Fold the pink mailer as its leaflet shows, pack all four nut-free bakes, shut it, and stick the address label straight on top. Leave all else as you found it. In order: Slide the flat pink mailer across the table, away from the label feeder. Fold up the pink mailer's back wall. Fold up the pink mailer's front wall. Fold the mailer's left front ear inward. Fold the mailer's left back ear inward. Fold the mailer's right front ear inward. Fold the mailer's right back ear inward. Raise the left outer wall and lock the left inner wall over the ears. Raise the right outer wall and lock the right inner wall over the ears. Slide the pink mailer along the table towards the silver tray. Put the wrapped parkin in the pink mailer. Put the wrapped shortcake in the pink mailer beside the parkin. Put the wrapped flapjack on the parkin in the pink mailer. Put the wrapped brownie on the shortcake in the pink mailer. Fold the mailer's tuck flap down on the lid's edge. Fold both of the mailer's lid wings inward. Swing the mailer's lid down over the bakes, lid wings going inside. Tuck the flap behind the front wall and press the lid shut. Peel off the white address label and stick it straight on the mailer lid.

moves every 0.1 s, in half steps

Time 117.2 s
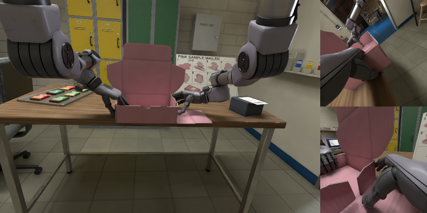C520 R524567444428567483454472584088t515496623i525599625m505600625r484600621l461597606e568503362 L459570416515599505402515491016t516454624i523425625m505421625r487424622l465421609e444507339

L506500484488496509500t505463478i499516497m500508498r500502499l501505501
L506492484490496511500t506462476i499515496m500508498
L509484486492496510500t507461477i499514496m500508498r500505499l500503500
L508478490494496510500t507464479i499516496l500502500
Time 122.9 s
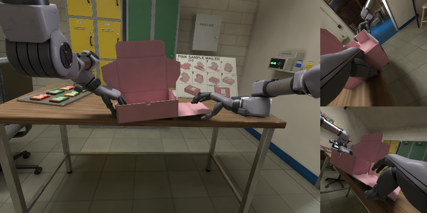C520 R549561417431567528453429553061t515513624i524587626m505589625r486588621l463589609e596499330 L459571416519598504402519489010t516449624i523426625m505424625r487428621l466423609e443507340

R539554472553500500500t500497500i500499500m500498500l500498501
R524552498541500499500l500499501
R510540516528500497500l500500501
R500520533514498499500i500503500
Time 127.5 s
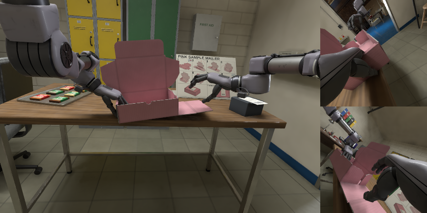C520 R548543424442572538434431530068t515506624i524588626m505588625r486588621l463588609e604493328 L459571416519598503403520489009t516449623i523425625m505424625r487428621l466423609e443507340

R590504532495490512500
R588508532494488510500
R579522530492488502500
R564538526489488490500
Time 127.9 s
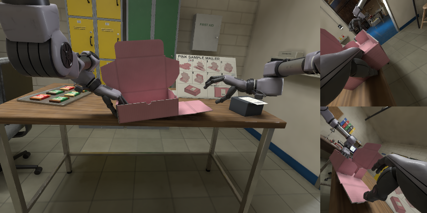C520 R565545431435570531436428528068t515506624i524588626m505588625r486588621l463588609e608491342 L459571416519598503403519489009t516449623i523425625m505424625r487428621l466423609e443507340

R546556520486488475500
R527568516483488463500
R503572512481488453500
R490564509482490451500
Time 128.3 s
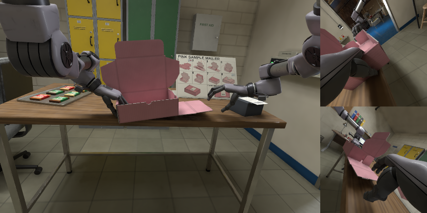C520 R571559434451585517419448528068t515506624i524588626m505588625r486588621l463588609e601493353 L459571416519598503403519489009t516449623i523425625m505424625r487428621l466423609e443507340

R489538505490494465500
hold
hold
hold
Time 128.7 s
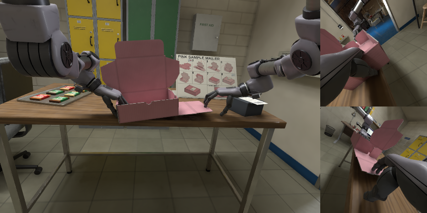C520 R570564435464592511412462528068t515506624i524588626m505588625r486588621l463588609e597496353 L459571416519598503403519489009t516449623i523425625m505424625r487428621l466423609e443507340

hold
hold
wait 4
R503494495504504507500
R502488493508508517500
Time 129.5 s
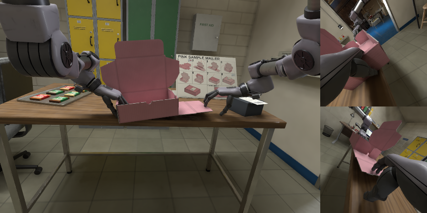C520 R570563435461591514414458529068t515506624i524588626m505588625r486588621l463588609e598496353 L459571416519598503403520489009t516449623i523425625m505424625r487428621l466423609e443507340

R502488481512510524500
R497488472515512529500
R487494456517514535500
R478498452517516537500
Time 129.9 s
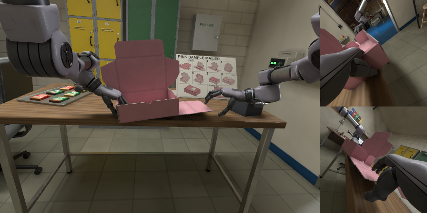C520 R567560429444578527428438530068t515506624i524588626m505588625r486588621l463588609e602494346 L459571416519598503403520489009t516449623i523425625m505424625r487428621l466423609e443507340

R466504451517516535500
R458508461513512530500
R457510475509508520500
R459508491508506515500
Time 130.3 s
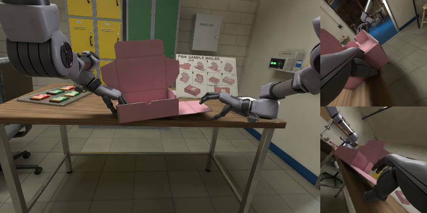C520 R558561423434564539443423530068t515506624i524588626m505588625r486588621l463588609e599497340 L459571416519598503403520489009t516449623i523425625m505424625r487428621l466423609e443507340

R471508507504504509500
R481506523501502506500
R488502536
R492502537
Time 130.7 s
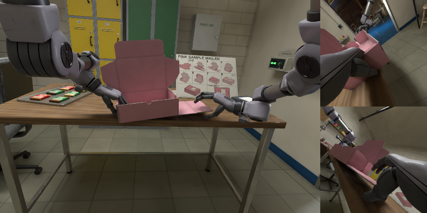C520 R553562429432561541447421529068t515506624i524588626m505588625r486588621l463588609e594499344 L459571416519598503403520489009t516449623i523425625m505424625r487428621l466423609e443507340

R497502521500498500500
R501502506
R504500499500500500500
hold
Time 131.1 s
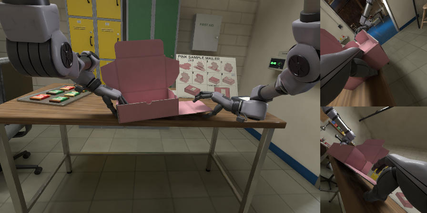C520 R553562431431560541447420529068t515506624i524588626m505588625r486588621l463588609e592500348 L459571416519598503403520489009t516449623i523425625m505424625r487428621l466423609e443507340

R503500497 L503502497500500500500t500496499i500501500
L507506494499498502500t500499500
L509510494498498507500t501500500i500499500l500499500
L507506494496498509500m500499500r500499500
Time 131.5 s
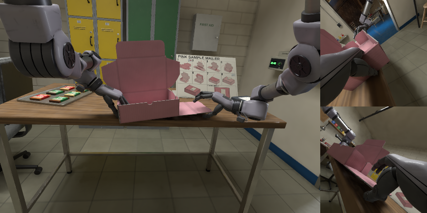C520 R553562431432560541447420529068t515506624i524588626m505588625r486588621l463588609e592500348 L460571416517599502402517488010t516449624i523425625m505423625r487428621l466423609e444507340

L509502496498498509500t500501500i500498500m500498500r500498500l500498500
L512498497498496509500t500501499i500497500m500498500r500498500
L510494500498496509500t500503499i500496500m500496500r500496500l499497500
L509490504498498507500t500511499i501492500m500493500r499493500l499495500
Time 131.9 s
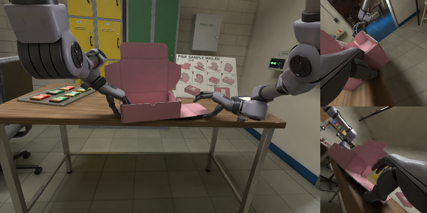C520 R553562431432560541447420529068t515505624i524588626m505588625r486588621l463588609e592500348 L462570416511599501402511485016t516452623i523422625m505420625r487425621l465420609e449507339

L508492508499498506500t500521498i501490500m500490500r499491500l498491500
L509496512499498506500t499524500i501489500m500489500r499489500l498491500
L510500514499498506500t499524501i501490500m500489500r499489500l499493499
Rt499500500 L510500516498498507500t499521502i501490500m500489500r499489500l498493497
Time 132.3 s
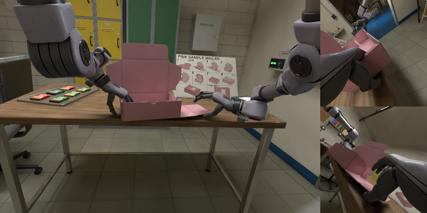C520 R553562431432561541447420529068t515505624i524588626m505588625r486588621l463588609e592500348 L463569418507600501402507484052t515476623i524410625m505408625r486413621l463410609e452507341

L510502516498498507500t500516501i501491500m500491500r499491500l498493497
L510502514499498506500i500495500m500495500r500495500
L507504513499498506500t500504500i500499500r500499500l499496498
L504508509i500502500m500501500r500502500l500499499
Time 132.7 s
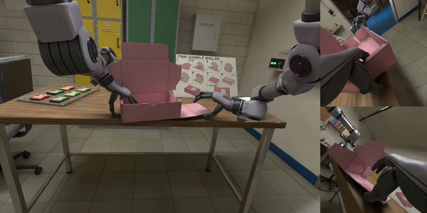C520 R553562431432560541447420529068t514505624i524588626m505588625r486588621l463588609e592500348 L465570421502600499402502482075t515491624i525402625m505400625r485405621l462407607e455505344

L503510505i500503500r500503500
Rt501500500 Li500503500m500502500r500503500l500499500
L500504500i500503500m500502501r500503500l500499500
Lr500503500
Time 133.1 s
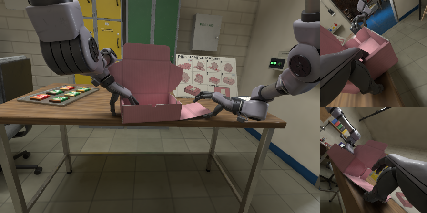C520 R553562431432560541447420529069t515504624i524588626m505588625r486588621l463588609e592500348 L466571422502600500402502482073t515492624i525406625m505401625r485409621l462408608e455505345

Li500503500r500503500l500501500
Rt500501500 Lr500503500l500502501
Li500503500
Rt500502500 Li500503500r500503500l500501500
Li500503500
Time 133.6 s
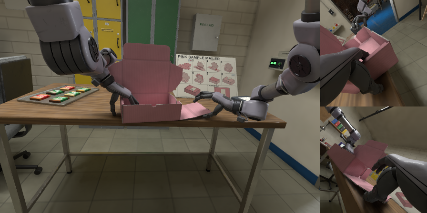C520 R553562431432560541447420529069t515504624i524588626m505588625r486588621l463588609e592500348 L466570422503600500402503482071t515492624i524409625m505401625r486412621l463411609e455505345

L499508496i500503500l500502501
L501512494i500503500l500502500
L500518492i500503500l501503500
L499522488m500501501l500502500
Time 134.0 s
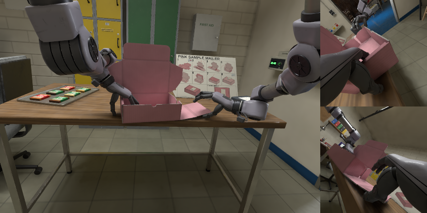C520 R553562431432560541447420529069t515505624i524588626m505588625r486588621l463588609e592500348 L466571422503600500402503482070t515492624i524412625m505402625r486414621l464414609e455505345

Rt500502501 L499524486i500503500
L500526484
L500526482i500504501m500501502
hold
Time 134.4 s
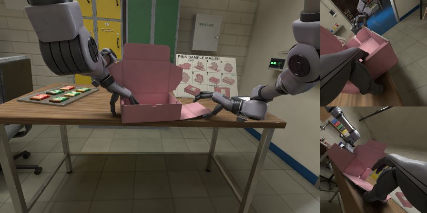C520 R553562431432560541447420529069t515505625i524588626m505588625r486588621l463588609e592500348 L466571422503600501402503482070t515492624i524412625m505402625r486414621l464414609e456505344

Rt499503500 Lt500499501i500504501m500500502
Li500504500
Li500505500m500500501
Rt499502499
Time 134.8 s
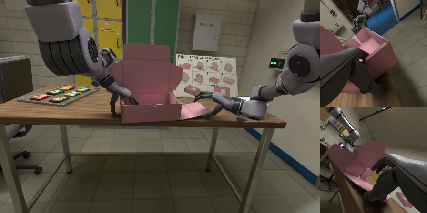C520 R553562431432560541447420529068t515505625i524588626m505588625r486588621l463588609e592500348 L466571422503600501402503482069t515492625i524413626m505402626r486414621l464414609e456506344

hold
Lm500499501
R501500498 Lt501499500
R506498507500496500500 Li500505500
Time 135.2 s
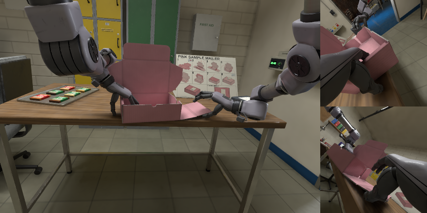C520 R553562431432560541447420529068t515506624i524588626m505588625r486588621l463588609e592500348 L466571422503600501402503482069t515492625i524413626m505402625r486414621l464414609e456506344

R510492516502492501500
R509482519505490503500
R503476512504492501500
R493468504503496497500
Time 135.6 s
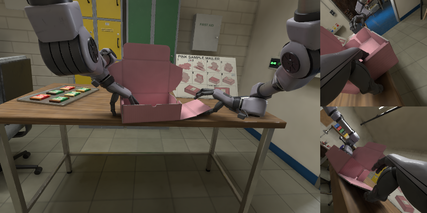C520 R554559435429558538446419524068t515506624i524588626m505588625r486588621l463588609e592498354 L466571422503600501402504482069t515492624i524413625m505402625r486414621l464414609e456506344

R482458500502498491500t500501501 Lm500498501
R471452492499500486500
R463446490498500482500 Li499506500
R456446486497498480500
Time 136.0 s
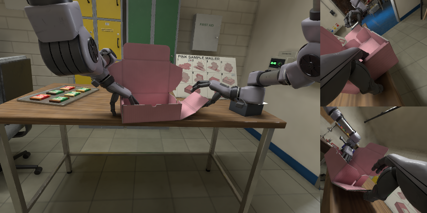C520 R549550435434565538439424524068t515505625i524588626m505588625r486588621l463588609e596498343 L466571422503600501402504482069t515492624i524413625m505402625r486414621l464414609e456506344

R449446485497496480500 Lt501498500
R445452484496494482500
R444458482497492486500t500502500 Lm500497500
R442464481496490491500
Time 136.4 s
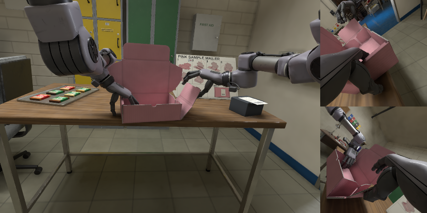C520 R538540432442574533429433523069t515504625i524588626m505588625r486588621l463588609e594500335 L466571422504600501402504482069t515492624i524414625m505402625r486414621l464414609e455506344

R444472480494490493500 Lt502498501
R446480482495490495500t500503500
R448486481497490497500
R450490481498490499500 Lm500497501
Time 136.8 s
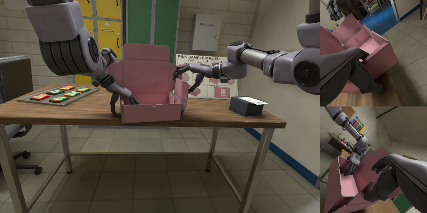C520 R527535429443577527425437519068t514505625i524588626m505588625r486588621l463588609e584504334 L466571422503600501402503482069t515492625i524414625m505402625r486414621l464414609e456505344

R454492480498490500500t501502500 L498528482497500503500t502498500
R470496487
R490500492 Li499507500
Rt501502499 L500528484
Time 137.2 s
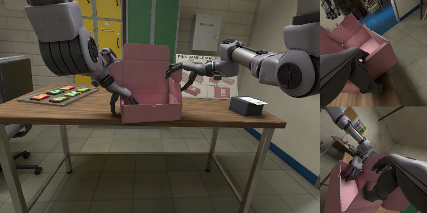C520 R520534427441577524424437516068t515506625i524588626m505588625r486588621l463588609e578506334 L466571422503600501402503481069t515491624i524413625m505402625r486414621l464414609e456506344

R507504496
R530508503500504500500
R554512512502510501500t501501500
R567516515502514501500
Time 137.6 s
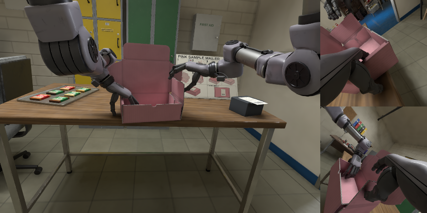C520 R526535429442577527425437518066t515507624i524588626m505588625r486588621l463588609e584504334 L466571422503600501402503482069t515492624i524414625m505402625r486414621l464414609e456505344

R567522513503514503500t501499501
R564526511504512507500
R562530512504510509500 Lt503498500m500497501
R563528514502506510500t500499500
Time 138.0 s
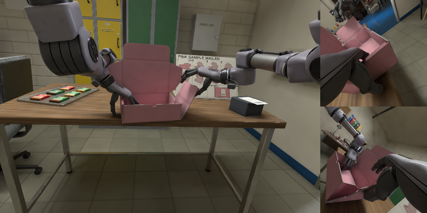C520 R539540432441574533429433523067t516506624i524588626m505588625r486588621l463588609e594500336 L466571422503600501402503481069t515492624i524414625m505402625r486414621l464414609e456506344

R568524519500502510500 Li499507500
R582516524498496509500
R587510527496492509500t499500500
R587508529492490508500
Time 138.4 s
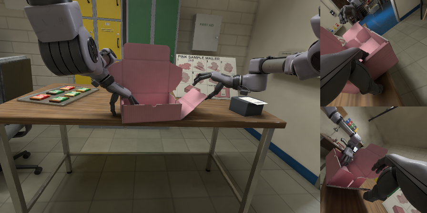C520 R552543437436570533433429522068t516505624i524588626m505588625r486588621l463588609e601495346 L466571422503600501402504482069t515492624i524414625m505402625r486414621l464414609e455506344

R585512529491488504500
R576524527491488496500 Lt503498501
R563540524489488486500 Lm500496501
R542558519485488473500
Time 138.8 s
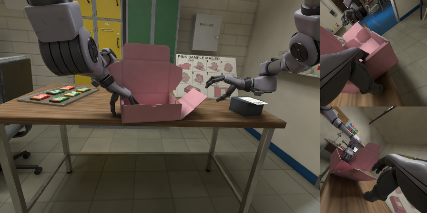C520 R570547444434572522432430521068t515505624i524588626m505588625r486588621l463588609e600490364 L466571422503600501402503482069t515492624i524414625m505402625r486414621l464414609e456506344

R522570515486488460500 Li499507501
R500574510486488450500
R487566505486490448500
R488542501492494465500 Li499506500
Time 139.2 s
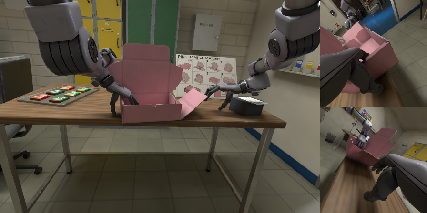C520 R572562446458590510412456520068t515505624i524588626m505588625r486588621l463588609e592490373 L466570422504600501402504482068t515491625i524415626m505402626r486414621l464414609e455505344

R497516497497498486500 Lm500496500
Lt503499500
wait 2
Li499506500
R501502494 Lm500496500
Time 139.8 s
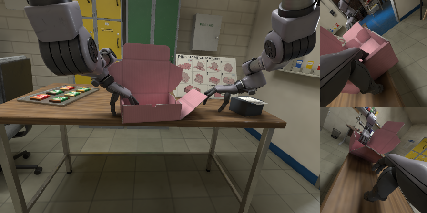C520 R571563446463592508410462520068t515505624i524588626m505588625r486588621l463588609e590491373 L466571422504600501402504482068t515492624i524414626m505402625r486414621l464414609e455505344

hold
Li499506500
hold
Li499505500
hold
Lt503499500
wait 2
R485484489494498508500t500497500i500503500m500503500r500503500l499502499
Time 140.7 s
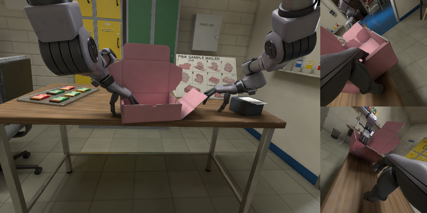C520 R571564446463592508410462520068t515505624i524588626m505588625r486588621l463588609e590492373 L466571422503600501402503482069t515492624i524414625m505401625r486414621l464414609e455505344

R470466485490496517500t500494500i501506500m500506500r499506500l499505498
R462458478491498521500t500491500i501509500m500509500r499510500l498508497
R462460472495504522500t500489500i501509500m500511500r499510500l498510496
R461466464499512523500t500490499m500510500r499510500
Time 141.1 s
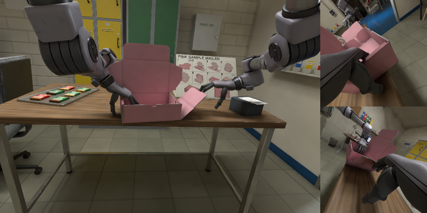C520 R563555443451587503415452522087t515496625i525598626m505597625r485598622l462595607e592493367 L466571422503600501402503482069t515492624i524414625m505401625r486414621l464414609e455505344

R458472463506518523500i501505499m500507500l499506497
R453478460508524523500i500504499
R451482458508526523500
R452486456509528520500i500503500
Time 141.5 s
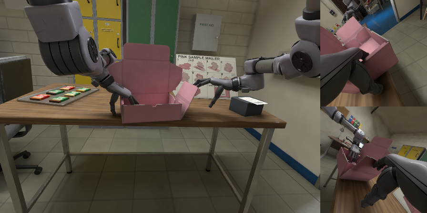C520 R553550436440578515428438532096t515490624i526603625m505604625r484604622l461599605e596497350 L466571422503600501402503482069t515492624i524414625m505401625r486414621l464414609e455505344

R452490456508528517500
R452496452508526515500 Lt503499501
R449500450507526513500
R451502450506526509500i500502499
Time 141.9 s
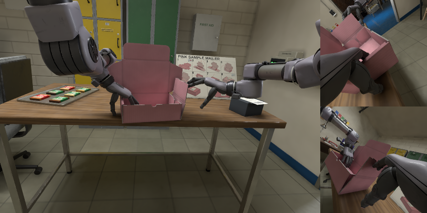C520 R543548428437571532442429541096t515490624i526602625m505604625r484604622l461599605e596499332 L466571422503600501402503482069t515492624i524414625m505402625r486414621l464414609e455505344

R450502452506524507500i500503499
R447502457506522507500
R445504466506520507500i500504498 Lt503499500
R440504473505516505500i500503499
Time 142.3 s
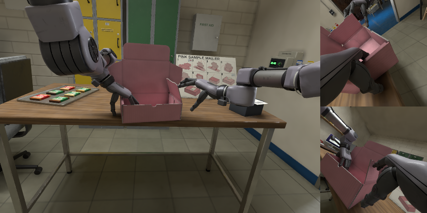C520 R532548421440566545453425547096t515490624i526604625m505604625r484604622l461599605e587501318 L466571422503600501402503482069t515492625i524414625m505402625r486414621l464414609e456505344

R440504481503512505500
R460504489503506503500 Li499505501
Ri500503499
R501502494500500498500 Lm500497501
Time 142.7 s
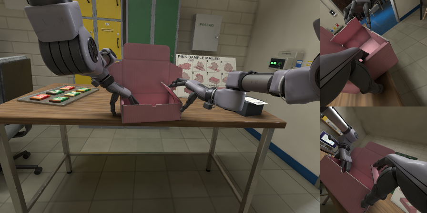C520 R523548419441563550458423547096t515490624i526606624m505604625r484604622l461599605e578503313 L466571422503600501402503482070t515492624i524414626m505400625r486414621l464414609e455505344

Ri500501500
Ri500499500 Li500504500
R501502496 Lt503498500i500503500m500501500
Ri500498501
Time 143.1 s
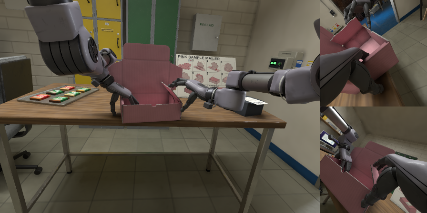C520 R524548419441564550457423548096t515490624i526606624m505604625r484604622l461599605e578503313 L466571422504600500402504482070t515492624i524415625m505398626r486414621l464414609e455505344

Lm500502500
Lt503497500m500503500
Ri500497501
Lm500504500
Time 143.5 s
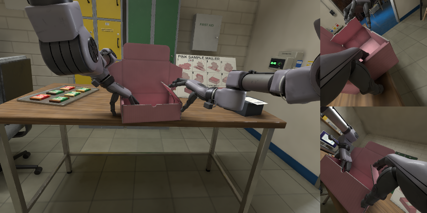C520 R524548419441564550457423548096t515490624i526605625m505604625r484604622l461599605e578503313 L466571422504600500402504482070t515492624i524415625m505399625r486414621l464414609e455505344

Li500502501
Lt503496501m500504501
Ri500498501
hold
Ri500497501
Lm500503500
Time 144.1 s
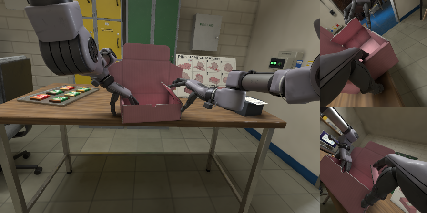C520 R524548419441564550457423548096t515490624i526604625m505604625r484604622l461599605e578503313 L466571422503600500402503482069t516491625i524415626m505401625r486414621l464414609e455505344

Lt502497500m500504500
Li500502500
hold
Li500501500
hold
Li500501501m500502501
Rt500503501r500499500l500499501
R496504501497494497500t500507501i500496501m500496500r500496500l501496502 Lt501497500m500502501
R490506511492486492500t500510501i499493501m500493500r501492500l501494503
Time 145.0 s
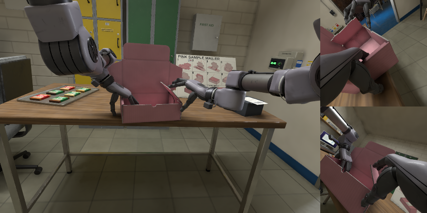C520 R523548420441564549456424547096t515493624i526603625m505604625r484603622l461598605e578504313 L466571422504600501402504482068t515491624i524414626m505402625r486414621l464414609e455505344

R487508515487482487500t500511500i499490500m500490500r501490500l502492503
R488508511483480481500t500509500i499493499m500489500r501489500l501496501
R489510505482480477500t500498500m500495500r500495500l501498501 Li500501500m500501500
R490512502482480476500i500498499m500495500r500496500l500498501
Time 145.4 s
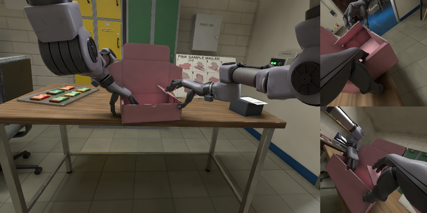C520 R521550422443575533442434548078t515500624i525595625m505592625r485591622l463591608e573506319 L466571422504600501402504482068t515491624i524414626m505402625r486414621l464414609e455505344

R490514500481478474500i499494500m500497500r500498500
R491518498481478474500t500503500i500498500m500499500r500497500l501496501
R493522496481480474500t500511501i500495501m500499500r500497500
R493524496484484475500t500512501i500496501m500498500l500498500
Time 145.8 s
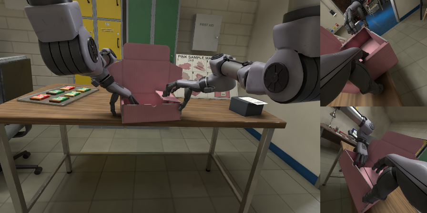C520 R519554422454587515424452545075t515501625i525591625m505591625r486588622l464587609e565508326 L466571422503600500402503482068t515491624i524414625m505402625r486414621l464414609e455505344

R495518497490490482500t500511501i500495501m500497500r500498500l500498500
R497510497t500510500i500496500m500496500r500498500 Lm500501501
Rt500510500i500496500
Rt500511500i500496500m500496500r500497500l500499500
